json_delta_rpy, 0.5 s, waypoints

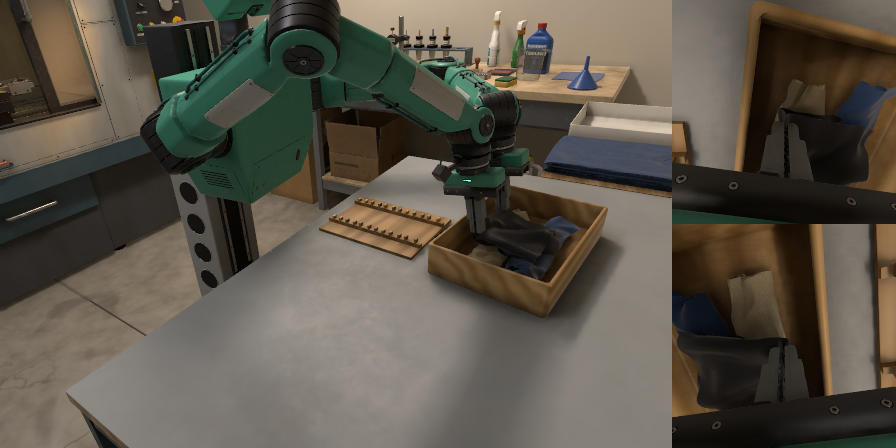R 640 -28 65, 18 -5 -98, -96 22 -19, 3. L 668 91 66, 18 -5 -98, 96 -22 19, 2. Base. Camera 779 -845 514, -44 76 -48, 88 47 -6

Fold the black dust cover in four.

{"right": {"position": {"x": -12.0, "y": 2.0, "z": -8.1}, "rotation": {"roll": 1.3, "pitch": 5.9, "yaw": -0.2}, "grip": 0.01}, "left": {"position": {"x": -12.3, "y": 3.0, "z": -8.4}, "rotation": {"roll": 1.5, "pitch": 5.9, "yaw": 0.1}, "grip": 0.00}, "base": {"forward": 0.0, "left": 0.2, "turn_left": 0.0}}
